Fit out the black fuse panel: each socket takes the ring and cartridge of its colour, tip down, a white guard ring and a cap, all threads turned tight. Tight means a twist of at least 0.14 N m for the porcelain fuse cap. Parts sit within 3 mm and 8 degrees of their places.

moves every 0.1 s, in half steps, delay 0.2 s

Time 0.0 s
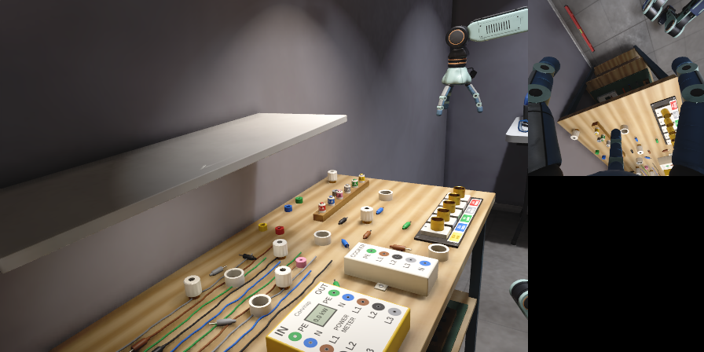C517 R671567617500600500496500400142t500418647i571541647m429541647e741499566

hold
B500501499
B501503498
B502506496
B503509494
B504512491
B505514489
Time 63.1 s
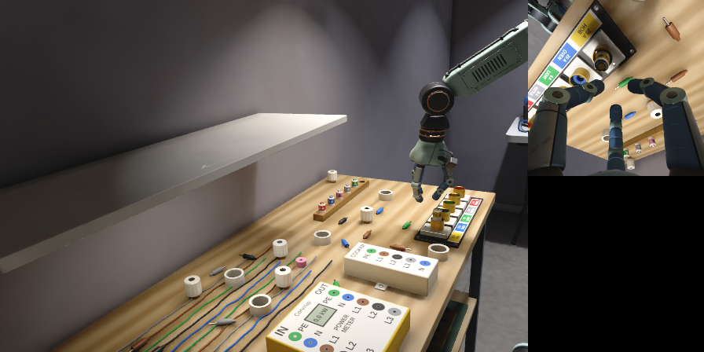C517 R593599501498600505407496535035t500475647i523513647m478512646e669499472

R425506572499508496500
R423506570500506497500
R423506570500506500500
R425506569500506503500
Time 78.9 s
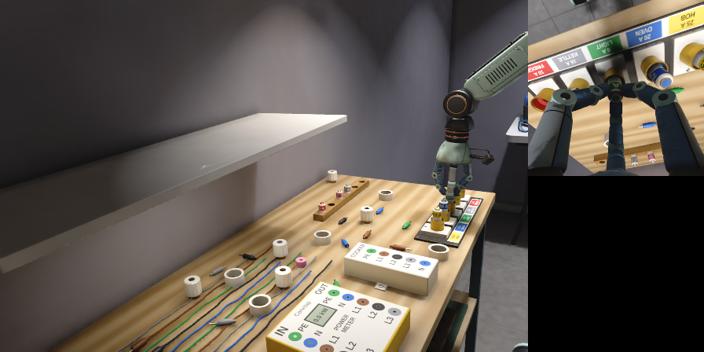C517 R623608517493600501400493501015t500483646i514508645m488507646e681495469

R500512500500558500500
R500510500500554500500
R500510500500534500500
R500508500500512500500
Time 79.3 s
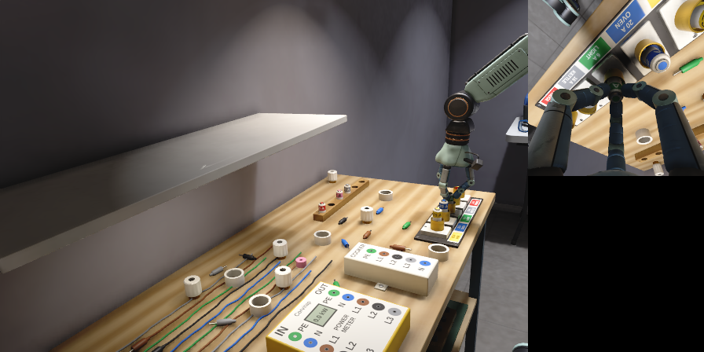C517 R623609517494600504410493542015t500483646i514508645m488508646e681495469

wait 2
Rt500512494i485491492m513490493
R500506500t500504498i495497498m505496498
R500504500t500499500i501500500m499500500
Rt500497500i502502500m497502500
R500502500t500495500i504502500m496503500
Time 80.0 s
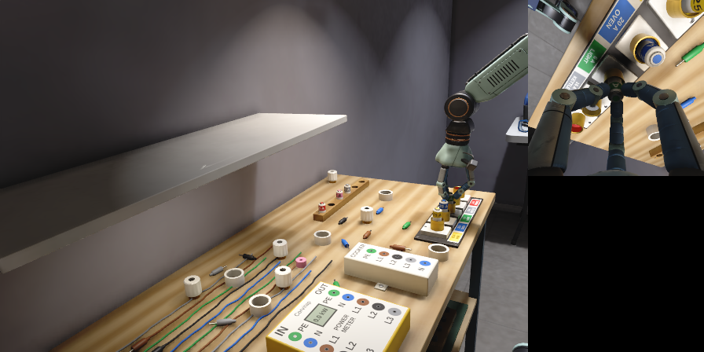C517 R623609517494600504412493547017t500482646i515508646m488508646e681495469

R500494500t500492500i506504500m491505500
R499470501t500495501m492503501
R491448508
R469452528497500497500
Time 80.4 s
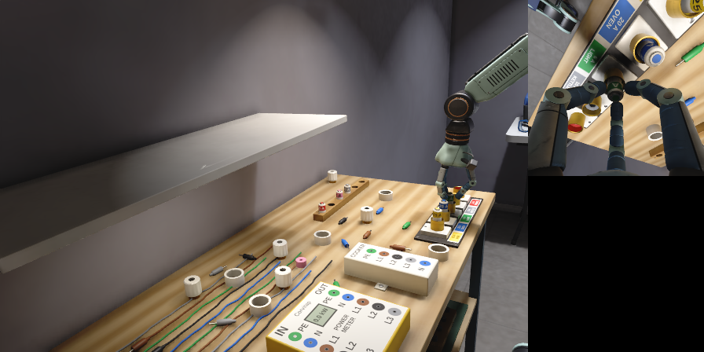C517 R623606517494600504412493547032t500475646i521512646m480512646e682495468

R444470552494500494500
R427490566494500491500i500500501
R423502570496500493500
R422506569496500496500
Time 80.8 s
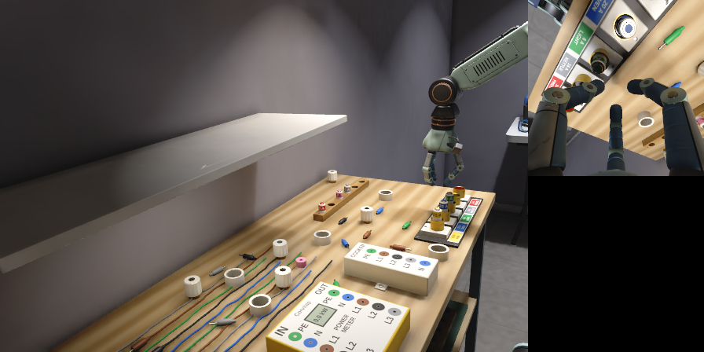C517 R613599527498600501412498547035t500475647i522513646m478513647e674498475

R423506570
R425506569500500500500
R425506569
R422508569
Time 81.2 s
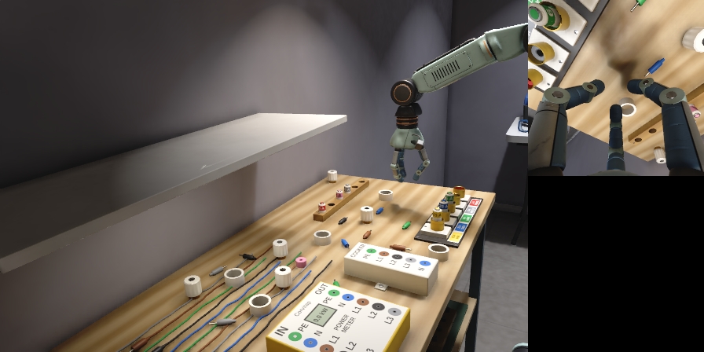C517 R598600540501600498412501547035t500475647i522512647m478513647e661505486

R423508567503498503500
R423506567506498506500
R425504569507500507500
R426508567508500509500
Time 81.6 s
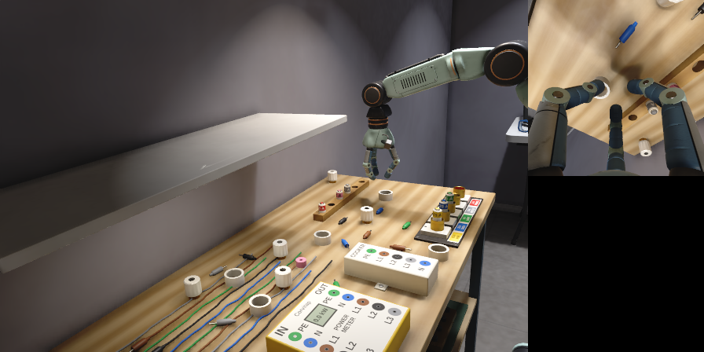C517 R579602557500600500411500546035t500475647i522512647m478513647e644524501

R429514565510498510500
R446522548508498511500
R466528531506500509500
R483518514504500504500
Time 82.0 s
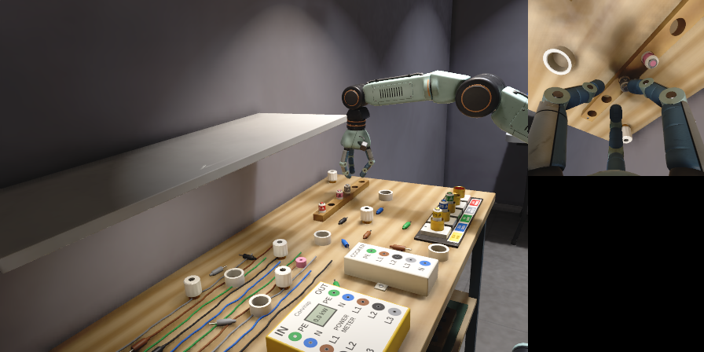C517 R565605570494600505411493545035t500475647i522512647m478513647e634542510

hold
hold
hold
R499514501
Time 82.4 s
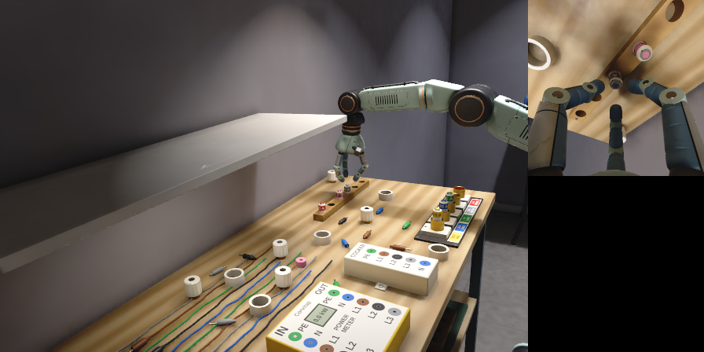C517 R562608572492600506411490545035t500475647i522512647m478513647e633545511

R496528501501502501500
R497534500
R500528500
R500520500
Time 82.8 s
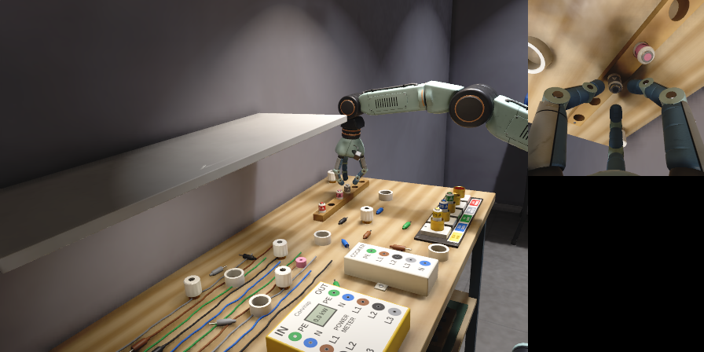C517 R562613572492599507412490546035t500475647i522512647m478513647e633545511

R500514500
hold
R500502500
hold
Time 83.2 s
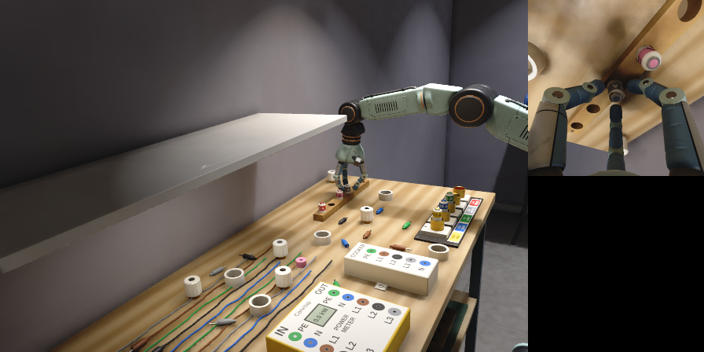C517 R562616572492599507412490546035t500475647i522512647m478513647e633545511

hold
Rt500505500i495497500m505497500
hold
Rt500505500i495497500m505497500
Rt500505500i495497500m505497500
Rt500505500i495497500m505497500
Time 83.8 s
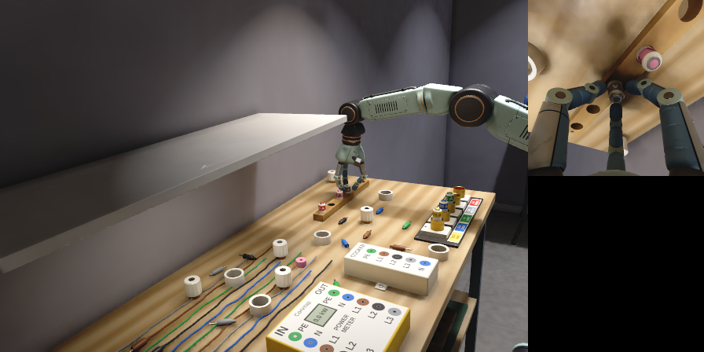C517 R562616572492599507412489546026t500479647i518510647m482510647e633545511

Rt500505500i495497500m505497500
Rt500503499i495498498m505498498
Rt500509495i487493492m513493492
Rt500515492i480489487m520488487
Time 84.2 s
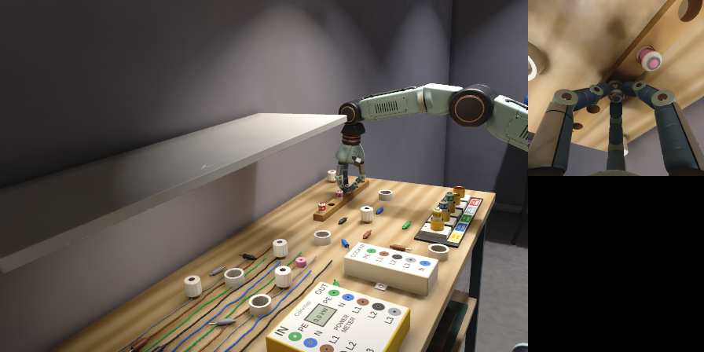C517 R562616572492599507412489546019t500483647i515508648m485509648e633545511

Rt500517490i478488485m522488485
R500494500t500516491m521488486
R500468500i479488486
R506444497499498499500
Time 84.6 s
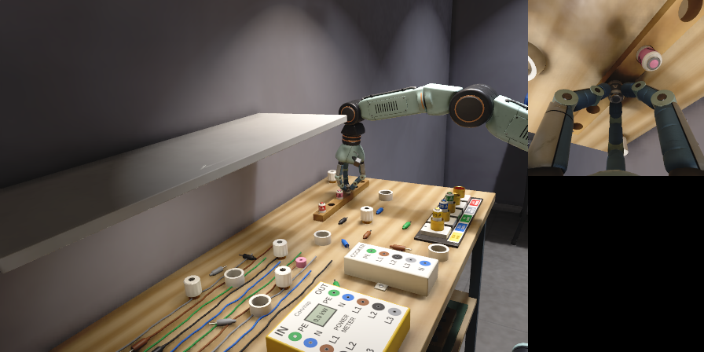C517 R562616572492599507412489546015t500485646i514508646m486508646e633545511

R531440483496488496500
R558452468493480493500
R580468452492476491500
R588482447492472491500
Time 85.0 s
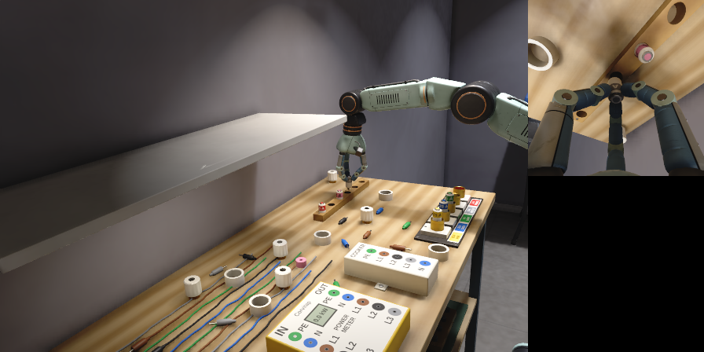C517 R566605570493600505409492541015t500484646i514507646m486507646e637536508

R591490447493472493500
R592490445492472494500
R592490445493472496500
R594490447496472499500
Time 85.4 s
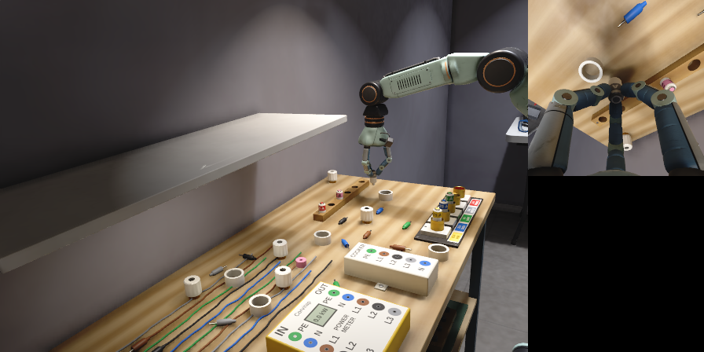C517 R586601558498600499402498522015t500484646i514507646m486507646e650517499

R592490445497474500500
R592490445499476501500
R592490445500476503500
R592492445503476503500
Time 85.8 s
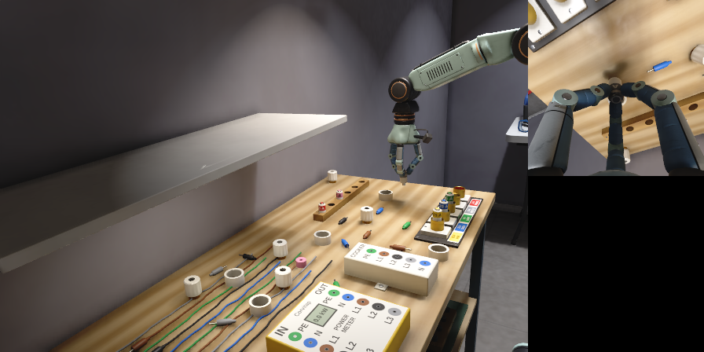C517 R603599547498600496400498504015t500484646i514507646m486507646e661507490

R591494447504478504500
R585500450504480504500
R564516462504486501500
R538528476503492500500
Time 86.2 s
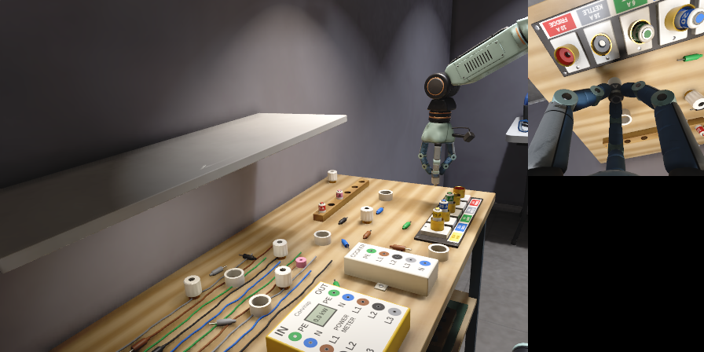C517 R624597535495600498401495486015t500484646i514507646m486507646e676497475

R516520490
R504506499500498500500
hold
R500500500
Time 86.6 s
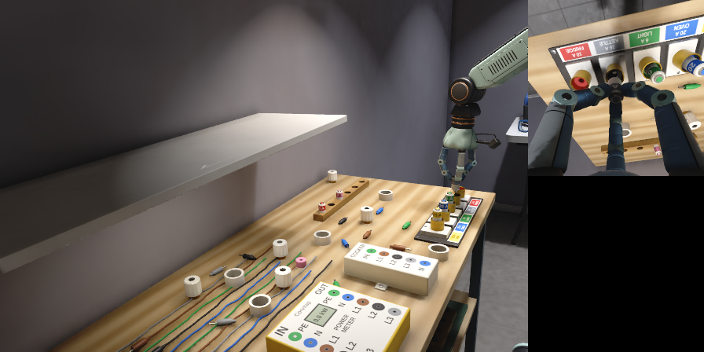C517 R633601529494600500403494479015t500484646i514507646m486507646e682495469

Rm522489487
R497506500
R496512499
R497518500
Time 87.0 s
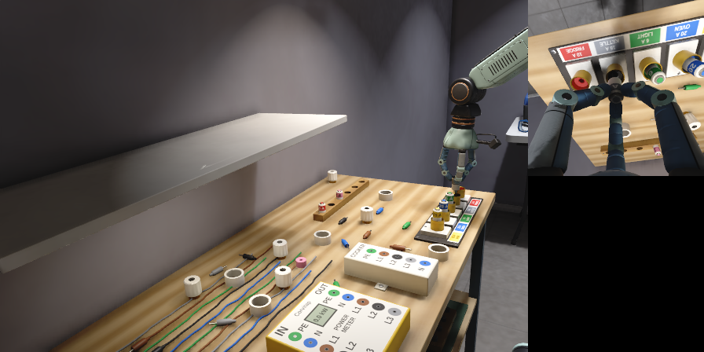C517 R633602529494600500403494478015t500484646i514507646m486508646e682495469

R499522501500504500500
R500520500500524500500
R500518500500546500500
R500516500500556500500
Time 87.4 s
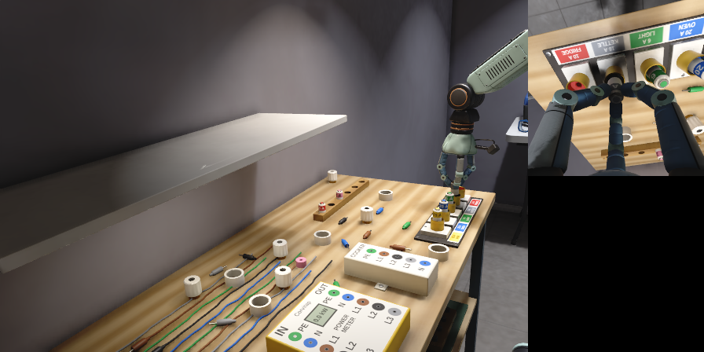C517 R633606529494600500401494486015t500484646i514507646m486508646e680496471

R500516500500558500500
R500516500500558500500
R501514499500558500500
R501514499500558500500
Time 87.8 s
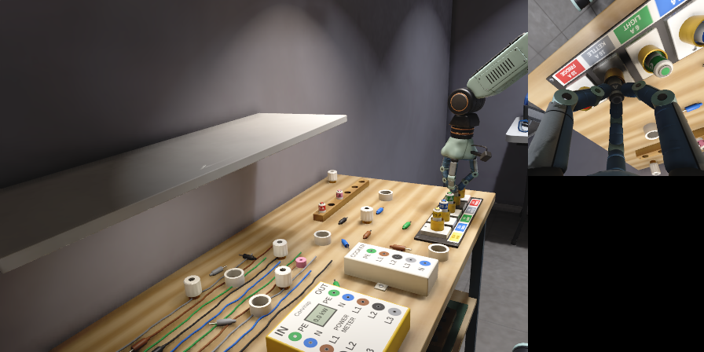C517 R633608530494600503404494528015t500485645i514507646m487509646e680496471

R500512500499554499500
R500510500499534499500t500514493i478489487m520487487
hold
R500510500500502500500
